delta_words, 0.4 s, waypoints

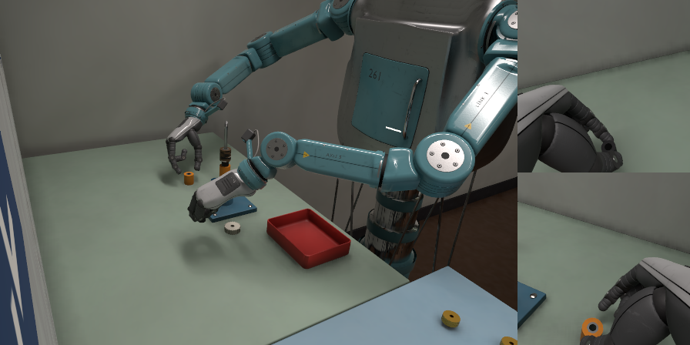R -162 470 996, 26 87 -43, -86 0 -52, 22, tips 15 21 124, 15 73 125, 7 44 74. L -91 456 736, -33 87 38, 76 0 65, 3, tips 15 -34 124, 16 -60 125, 6 -45 63. Base. Camera 514, 3 43 90, 100 -6 0

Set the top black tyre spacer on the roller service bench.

R right 0 close 1t500500500i500500500m500500500 L down 44 near 2 tipaway 0 open 1t500501500i500499500m500500500 B500500500
